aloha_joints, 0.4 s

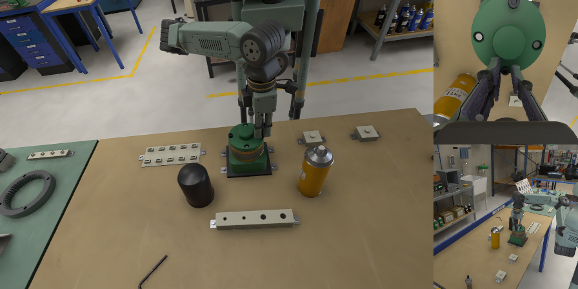R joints 67 115 -65 118 -56 99 -50, 588 2 143, 0 -1 -100, -95 -32 1, 17. Torso joints 555. Base. Camera 1030 45 600, -61 -26 -75, -22 96 -15
[1.169, 1.999, -1.134, 2.055, -0.985, 1.727, -0.867, 0.14, 0.555, 0.000, 0.000, 0.000]

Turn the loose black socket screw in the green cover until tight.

[1.109, 1.879, -1.072, 2.056, -1.048, 1.837, -1.488, 0.14, 0.554, 0.000, 0.000, 0.000]
